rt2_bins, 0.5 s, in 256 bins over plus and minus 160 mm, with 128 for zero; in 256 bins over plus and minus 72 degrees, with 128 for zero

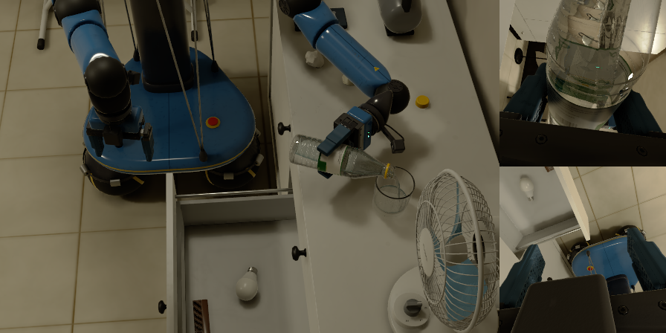R 680 -27 944, 0 0 -100, -19 -98 0, 94. L 724 384 930, 68 -73 -3, -4 -9 100, 67. Camera 1577 178 2143, -57 3 -82, 7 100 -1

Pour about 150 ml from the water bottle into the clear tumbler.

0 128 128 128 128 128 128 0 128 128 131 126 128 128 101
